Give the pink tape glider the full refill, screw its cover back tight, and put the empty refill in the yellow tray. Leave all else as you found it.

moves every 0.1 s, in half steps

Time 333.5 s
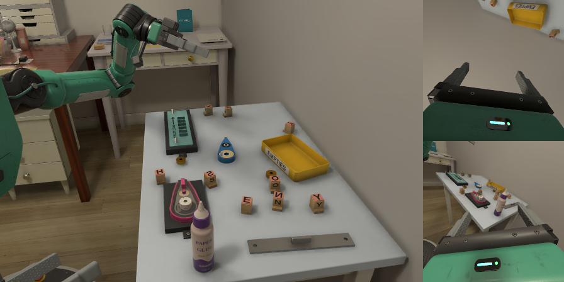C530 R448595330558514580576457452110e358660280 L491557462589530466523535591110e408603540

R498498500 L496498499
B502505501
B508516505
B515530509
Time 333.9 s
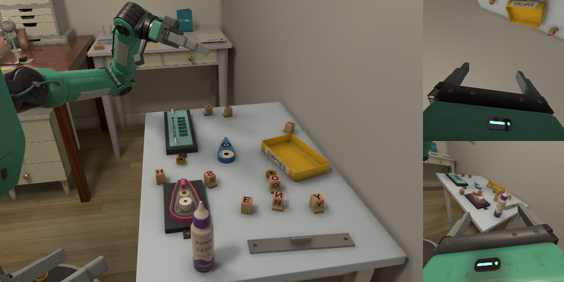C530 R451595334558514581577457452110e361660282 L492556466590530467522534591110e409603542

B520540511
B521542512
L498498501 B518536510
B511523507
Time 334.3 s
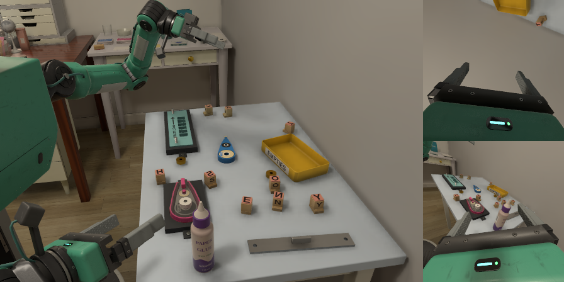C530 R467595353555515582578457455110e378660297 L504558487590530470519535592110e416603559

hold
hold
hold
hold
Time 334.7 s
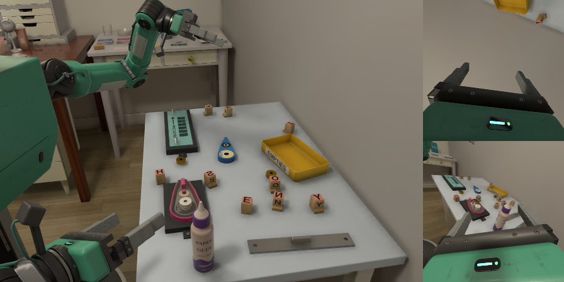C530 R466595353555514582578457455110e379660299 L503556486591530470519534592110e417603561

hold
L499500502
hold
hold
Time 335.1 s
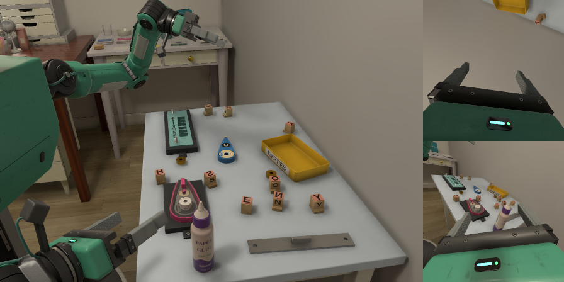C530 R466595353555514582578457455110e379660299 L503557487591530470519535592110e417603561

hold
hold
R498496501501502504460 L500500492497500503460
R498496506501502511460 L504500485494498509460
R499494510502504517460 L511502476488496513465
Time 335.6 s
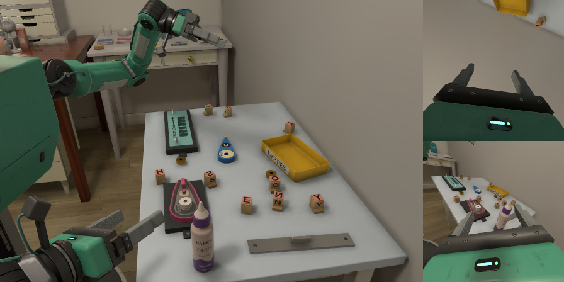C530 R467595354555516582580460454084e380659298 L504557485590532470517538591077e417599562

R501492513503506521460 L512506470485496517500e508438508
R500490515502506523473 L514508471485496519500e528468495
R500492516502506525500 L517510469482494522500e561512473
R502490525503510536500 L523518454475490531500e606546437
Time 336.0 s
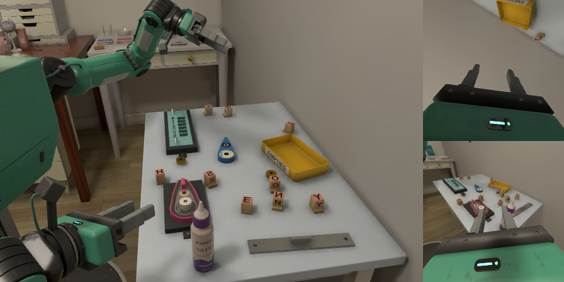C530 R467593358555524580583475450039e386655295 L508559480586541469507550586064e423593561

R502486532504516547500 L529526437471488540500e626548416
R503484536504522553500 L536530427467484545500e623532404
R500486537506526555500 L535532422466478549500
R500486539506530555500 L534538420466474551500
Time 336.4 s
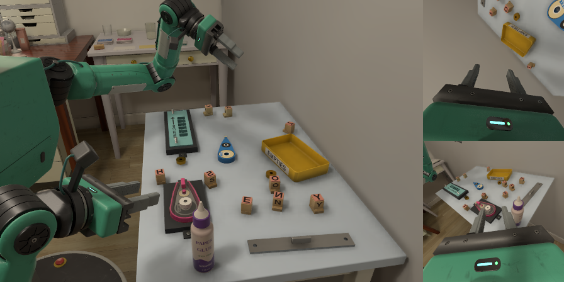C530 R468591365554543573578508438039e401646294 L516566466573560467477567571064e449600542

R500488539506532555500 L535542422468472551500
R500488539504536553500 L537546423471470552500
R499490541503538551500e574432511 L535548422473468553500e555492428
R499490541504542549500e563410488 L535550422476466552500e544484437
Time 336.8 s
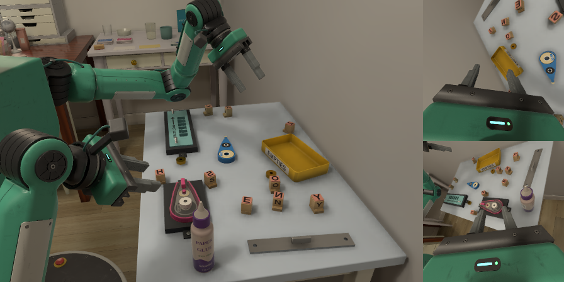C530 R469589374550562560550536421039e418633297 L524577449553577466438563546064e464601523

R500492539502544546500e555394473 L534550426478464550500e537476446
R500494537503546544500e550386476 L532554426480464551500e534482441
R498494537501548542500e547384488 L534556428485464550500
R500496537500550539500e544384497 L533558430487464548500e531504421
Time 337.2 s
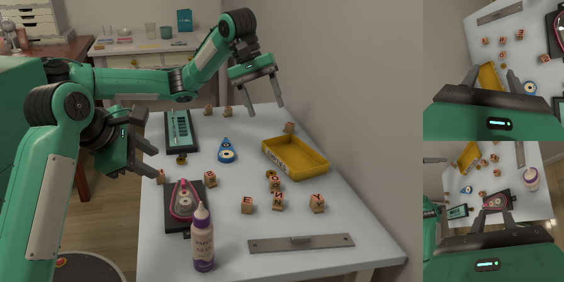C530 R469588382545578544507546412039e429609292 L532588433531589466409538517064e471597509

R500498537500552537500e540382506 L531558432490464545500e526492434
R498498537499554533500e536382514 L527554439493466542500e523488436
R498498539496556530500e533382525 L525548447496468538500
R498500537495554526500e525390530 L517536459497476526500e509500457
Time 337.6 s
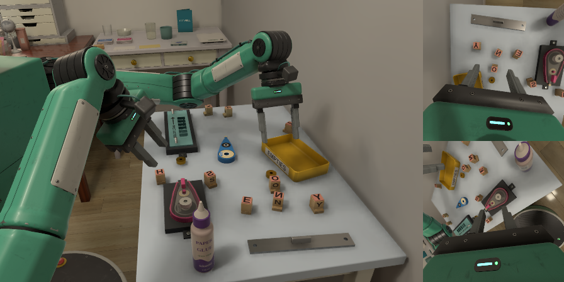C530 R470589390538589525460540417039e437583296 L539601420510594466401507491064e477596495

R498502531496548522500e522412535 L509522475498486514500e510502463
R496500522498536514500e515448531 L502506492500494506500
R496498514498522508500e508468517 L499500496
R498500506499510504500e502482507
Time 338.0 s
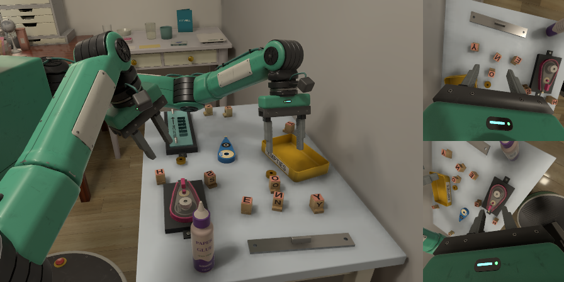C530 R470590395532594513435532431039e440568302 L540604416505594466401500484064e478596491

hold
hold
hold
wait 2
R496498499 L496496501
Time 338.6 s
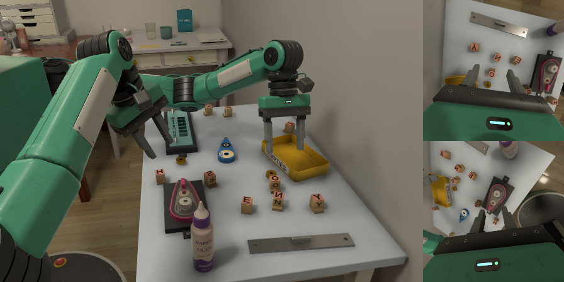C530 R470590396532594513434531432039e440567302 L540604416505594466401500484064e478596491

R494496498
hold
hold
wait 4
R500504500499502502500
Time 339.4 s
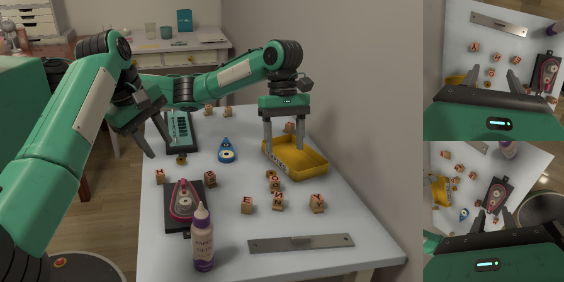C530 R470589396532594513434531432039e440567302 L540604417505594466401500484064e478596491

R504514501501506504500
R510532503501512511500
R515548504500520516500
R519560507498526522500e513522522
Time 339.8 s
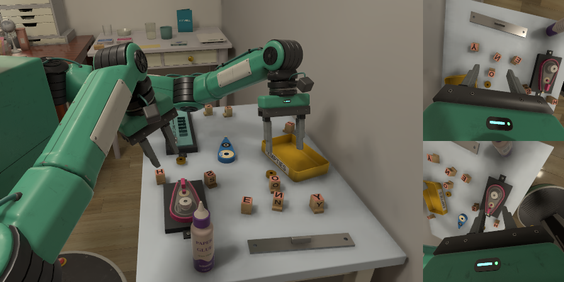C530 R473598396524597509424524440039e442571304 L540604417505594466401500484064e478596491

R518566509498528522500e509504519
R519566507496528522500e511508522
R521566506496528522500e512522524
R519562507496526522500 L498496499
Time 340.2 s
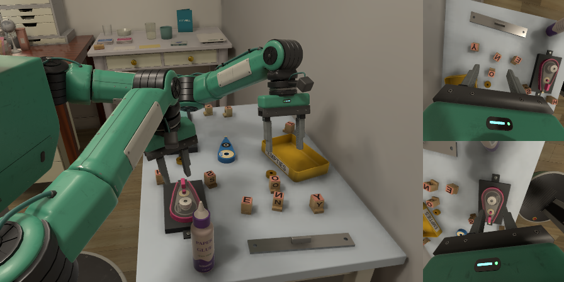C530 R477612398508600503410508457039e444573309 L540604417505594466401500484064e478596491

R515554504495524517500
R510536503495516511500
R504518501497510505500
R499506502499504502500
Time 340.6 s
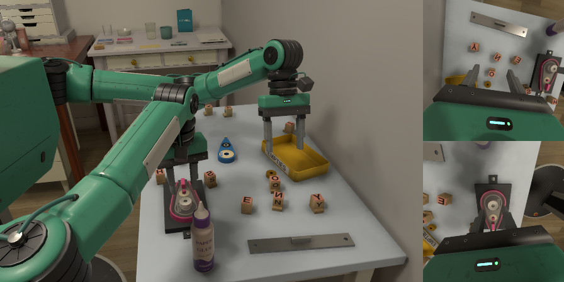C530 R480619399500600500406500467039e446577313 L540604417505594466401500484064e478596491

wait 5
R499498498
hold
hold
hold
R498502499500498500500
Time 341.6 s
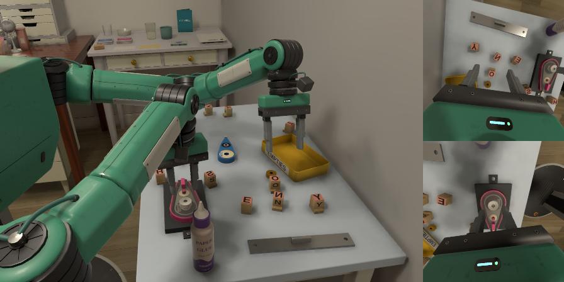C530 R480620399500600500406500467039e446577314 L540604417505594466401500484064e478596491

R498508499500496500500
R498518499500492500500
R500528500500490500500
R500532500500490500500
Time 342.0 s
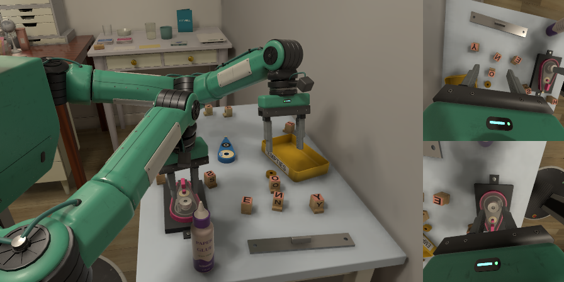C530 R480623399500600500407500462039e446579314 L540604417505594466401500484064e478596491

R498532499500492500500
R498526499
R499520498
R498512499
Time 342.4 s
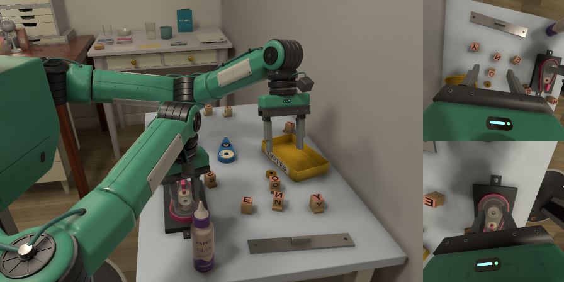C530 R480630399500600500409500459039e446582313 L540604417505594466401500484064e478596491

hold
R498500499
R498500499501500498461
hold
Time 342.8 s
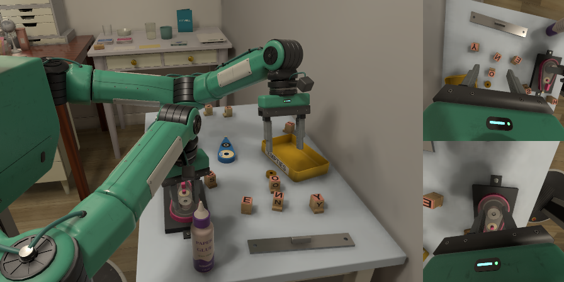C530 R480631399500600500409500459039e446583313 L540604417505594466401500484064e478596491

R496498499500500500500
hold
R499498498500496500500
R499498498500472500500
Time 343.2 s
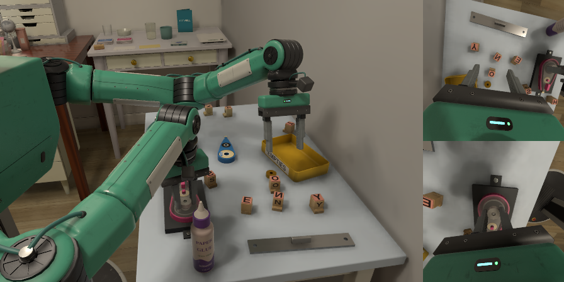C530 R480631399500600500409500458027e446583313 L540604417505594466401500484064e478596491

R498498499500444500500
R498496499500420500500
R498496499500402500500
R498498499500394500500
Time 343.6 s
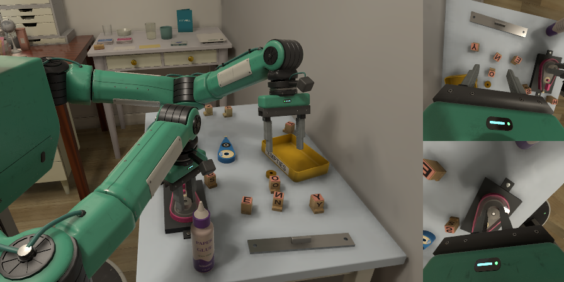C530 R480630399500600500445500417027e446582313 L540604417505594466401500484064e478596491

R498498499498394499500
R496498499498394499500
R497498497498394499500
R497498497498392499500
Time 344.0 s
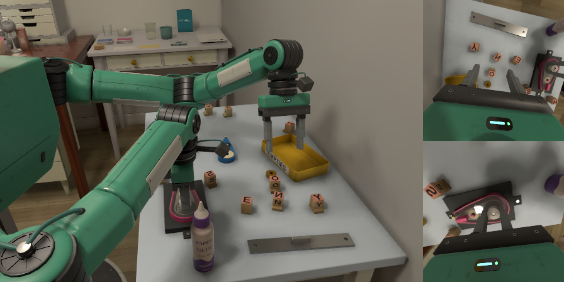C530 R480630399500600501520500402027e446581313 L540604417505594466401500484064e478596491

R497498497498392501500
R499498496498394501500
R499498496498394499500
R497498495498394499500
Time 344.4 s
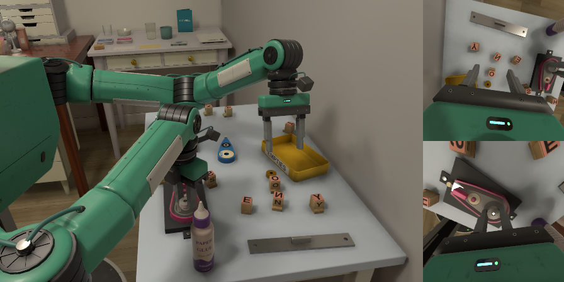C530 R480630400500600501584501446027e446581313 L540604417505594466401500484064e478596491

R499498496498394499500
R499498496498394499500
R499498496498392499500
R499498496498392499500
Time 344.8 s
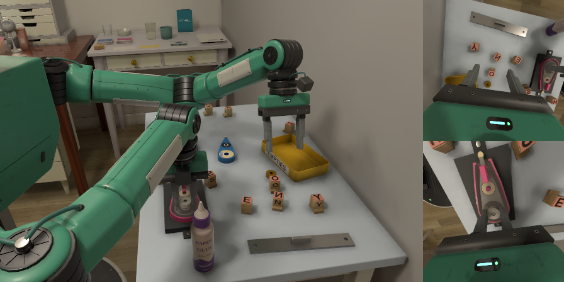C530 R480630400500600501597500522027e446580313 L540604417505594466401500484064e478596491

R499498496498394499500
R501498496498394499500
R501498496499394498500
R501498496499394498500
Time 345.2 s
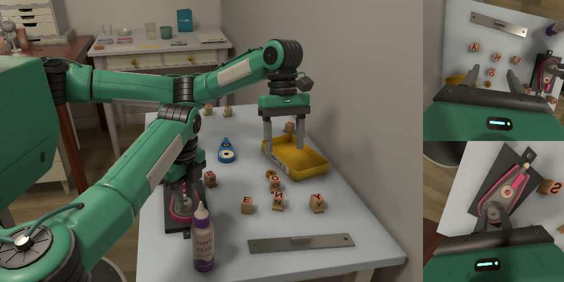C530 R480630400499600500553500585027e446579313 L540604417505594466401500484064e478596491

R501498496499394498500
R501498496498392499500
R501498496500392500500
R501498498500394500500
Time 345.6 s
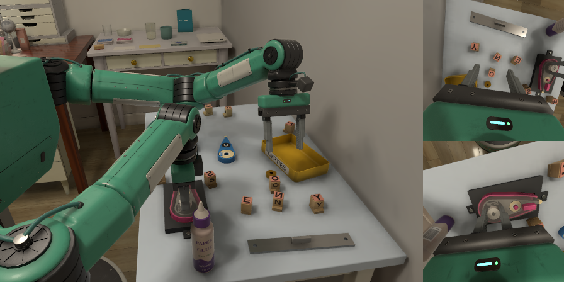C530 R480630399499600500476500597027e446579313 L540604417505594466401500484064e478596491

R501498498499396498500
R501498498499410498500
R501498498501430498510
R501498498500458500509
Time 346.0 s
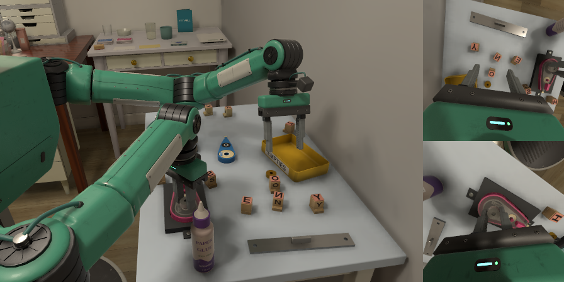C530 R480630399500600500422500562029e446579313 L540604417505594466401500484064e478596491

hold
hold
R496498501501500498500
hold
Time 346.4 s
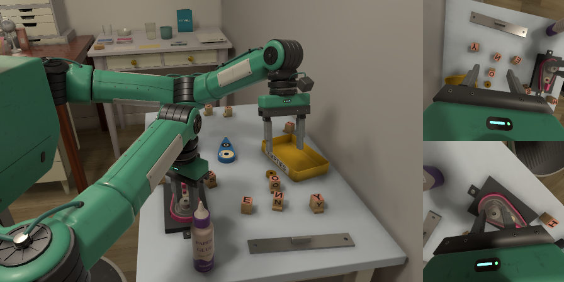C530 R480630399500600500417500556036e446578313 L540604417505594466401500484064e478596491

hold
R499498498
hold
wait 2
R498498499500528500500
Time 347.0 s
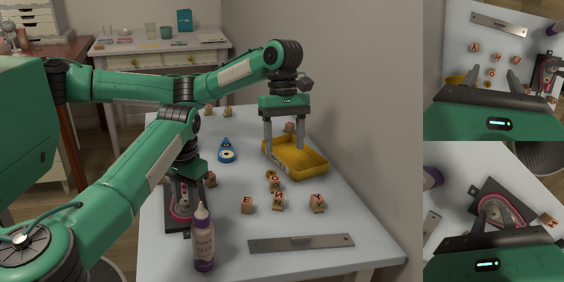C530 R480630399500600500417500556036e446578313 L540604417505594466401500484064e478596491

R498498499500558500500
R498498499502582501500
R498498499502596501500
R496498499500604500500
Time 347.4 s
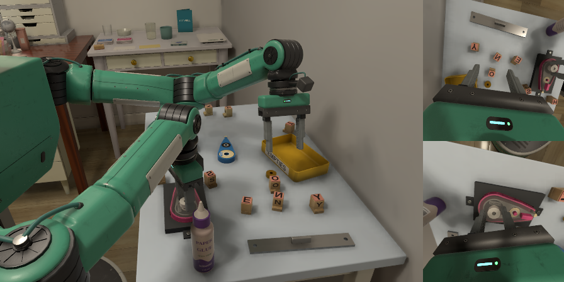C530 R480630399500600500460500592036e446579313 L540604417505594466401500484064e478596491

R496498499500606500500
R498498499501606498500
R499498498501606498500
R498500499502606501500
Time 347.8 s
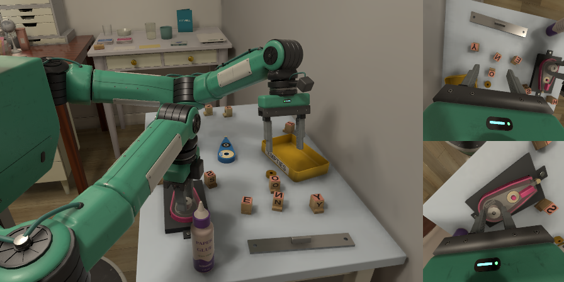C530 R480630399500600500536500593036e446579313 L540604417505594466401500484064e478596491

R498500499502606501500
R498498499500606500500
R496498499500606500500
R496498499502606499500
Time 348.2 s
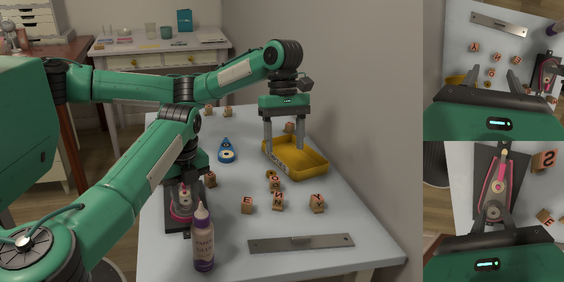C530 R480630399500600500592501540036e446580313 L540604417505594466401500484064e478596491

R498498499502606499500
R498498499500606500500
R498498499500606500500
R498498499501606498500
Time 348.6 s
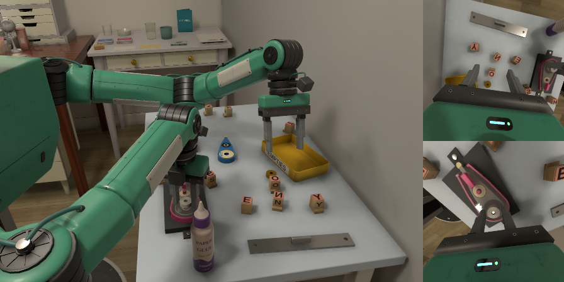C530 R480630399500600500593500463036e446580313 L540604417505594466401500484064e478596491

R499498498501608498500
R499498498502608501500
R498498499502606501500
R498498499500606500500
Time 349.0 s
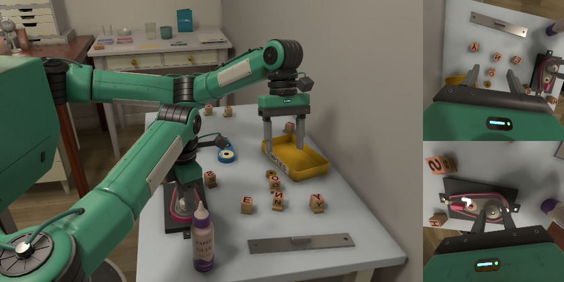C530 R480630399500600500539501408036e446581313 L540604417505594466401500484064e478596491

R498498499500606500500
R498498499501606498500
R497498497501606498500
R496498499500606500500
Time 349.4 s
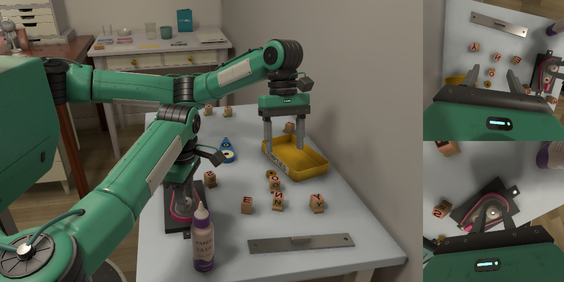C530 R480630399500600500462500408036e446582313 L540604417505594466401500484064e478596491

R498498499500604500500
R498500499500590500500
R498500499502570501464
R498498499502540501500
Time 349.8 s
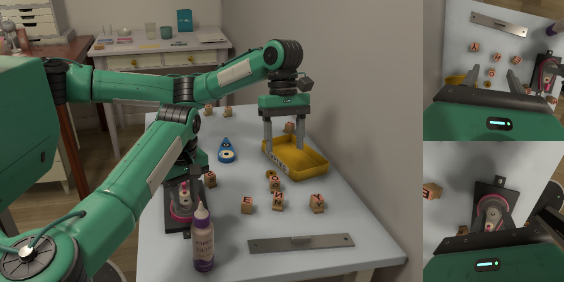C530 R480630399500600500413500450029e446583313 L540604417505594466401500484064e478596491

R498498499500510500500
R498498499500476500500
R498498499500446500500
R497498497500420500500
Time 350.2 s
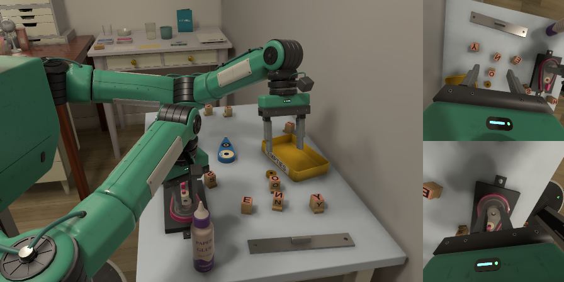C530 R480630399500600500421500439028e446583313 L540604417505594466401500484064e478596491

R496496499500402500500
R496496499500396500500
R498498499498394499500
R499498498498394499500
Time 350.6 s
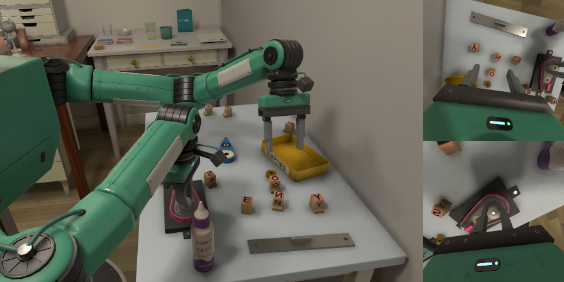C530 R480630399500600500483500401028e446582313 L540604417505594466401500484064e478596491

R499498498500394500500
R499498498500394500500
R497498497498394499500
R497498497498394499500
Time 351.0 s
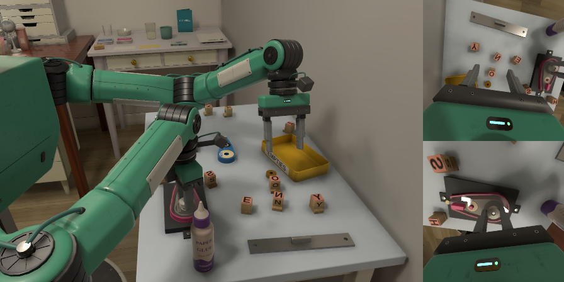C530 R480630399500600500558500419028e446581313 L540604417505594466401500484064e478596491

R499498498498392499500
R499498496498392499500
R499498496498394499500
R499498496498394499500
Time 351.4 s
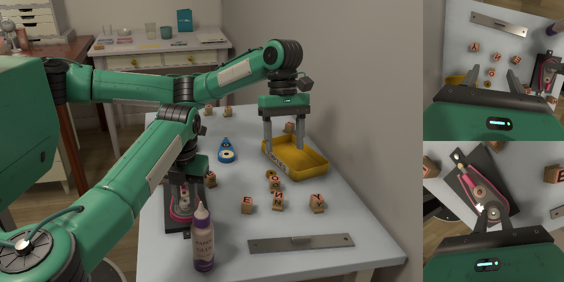C530 R480630400500600501599500484028e446580313 L540604417505594466401500484064e478596491

R499498496498394499500
R499498496498394499500
R499498496498394499500
R499498496498394499500
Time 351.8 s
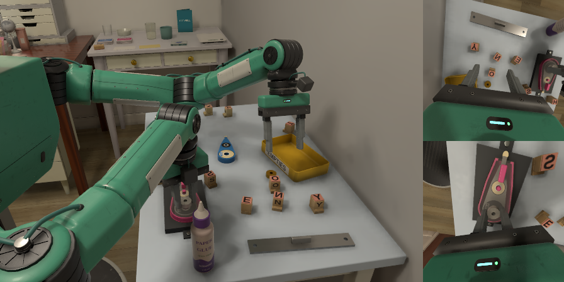C530 R480630399500600500581500559028e446580313 L540604417505594466401500484064e478596491

R499498496498394499500
R499498496498394499500
R499498496498394499500
R501498498498394499500
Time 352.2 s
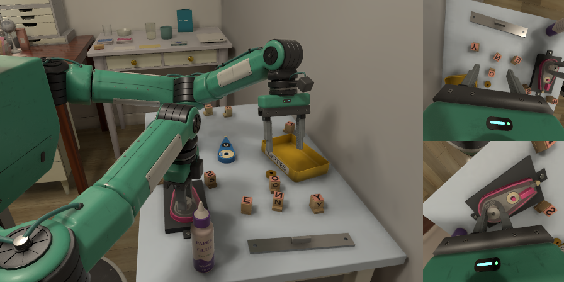C530 R480630399499600500515500599028e446579313 L540604417505594466401500484064e478596491

R501498498498394499500
R499498498501394498500
R499498498501396498500
R499498498500410500500
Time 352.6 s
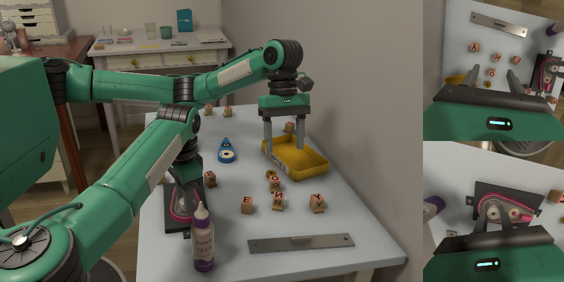C530 R480630399500600500441500581028e446579313 L540604417505594466401500484064e478596491

R499498498498430499510
R499498498498460499508
R498498499501484498500
hold
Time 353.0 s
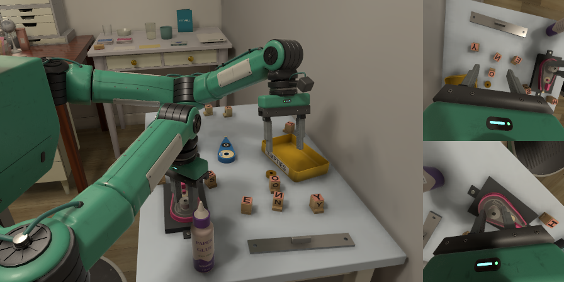C530 R480630399500600500417500556036e446578313 L540604417505594466401500484064e478596491

R498498499500500500500
hold
hold
hold
hold
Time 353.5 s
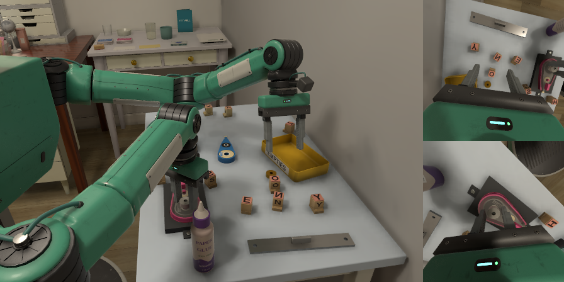C530 R480630399500600500417500556036e446578313 L540604417505594466401500484064e478596491

R498498499500528500500
R498498499500558500500
R496498499501582498500
R496498499502596499500
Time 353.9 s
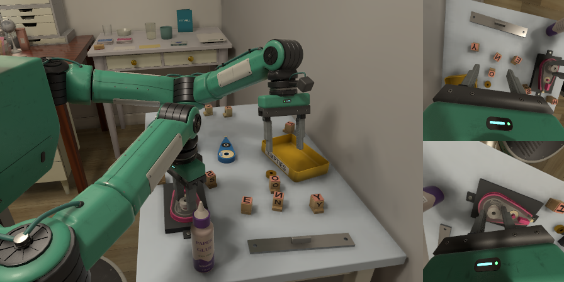C530 R480630399500600500443500582036e446579313 L540604417505594466401500484064e478596491

R498498499502604501500
R499498498502606501500
R498498499500606500500
R498498499500606500500
